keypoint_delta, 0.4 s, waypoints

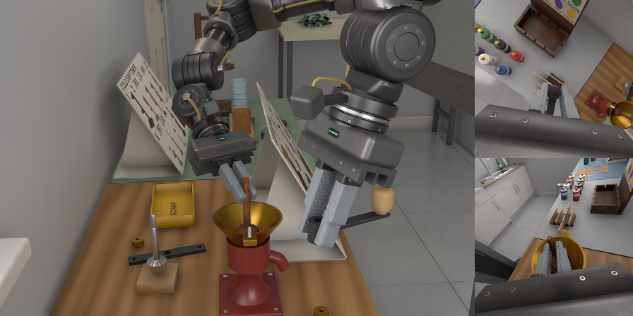R 3 411 848, 42 50 -76, -88 0 -48, 11. L 80 302 532, -32 94 -15, -42 0 91, 23. Base. Camera 618, -1 38 93, 100 3 0

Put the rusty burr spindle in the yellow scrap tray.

R491420510488500495508500505 L501499499509500480490499522 B500500500
